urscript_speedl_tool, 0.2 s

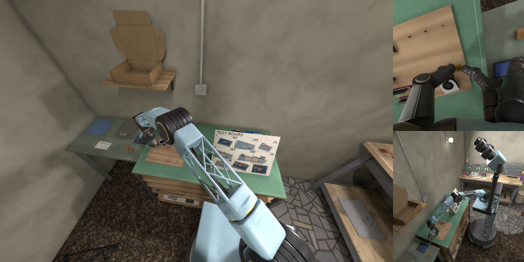R -364 866 630, 0 100 0, -88 0 48, 12, tips 0 -18 176, 30 116 164, 0 17 178, -30 110 168. Base. Head 15 48. Camera 1740, 0 74 67, 100 0 0

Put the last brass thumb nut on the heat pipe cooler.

speedl(in_tool([-0.078, -0.001, -0.057, 0.01, 0.00, -0.32]), a=5)
rq_move(255)
set_thumb([0.000, 0.000, 0.000])
set_index([0.000, 0.000, 0.000])
set_middle([0.000, 0.000, 0.000])
set_ring([0.000, 0.000, 0.000])
set_base([0.000, 0.000, 0.00])
set_head([0.00, 0.00])
